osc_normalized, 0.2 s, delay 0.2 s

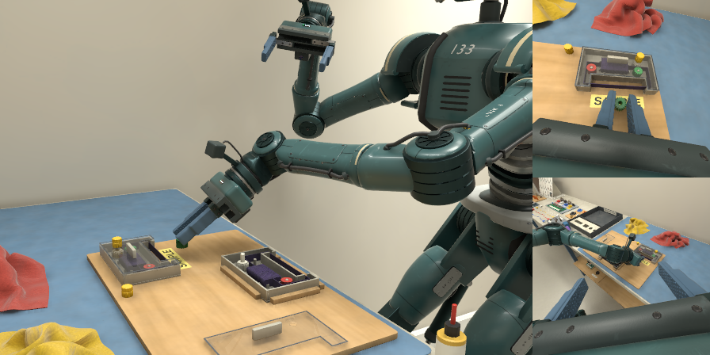R 399 -106 338, 46 75 -47, 88 -45 15, 110. L 647 103 52, 78 8 -63, 11 -99 1, 19. Base. Camera 713 972 350, -23 -95 -23, -97 23 1

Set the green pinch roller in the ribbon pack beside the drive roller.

[0.000, 0.000, 0.000, 0.000, 0.000, 0.000, -1.00, -0.174, 0.116, 0.020, -0.001, 0.005, 0.212, 0.82, 0.000, 0.000, 0.000]
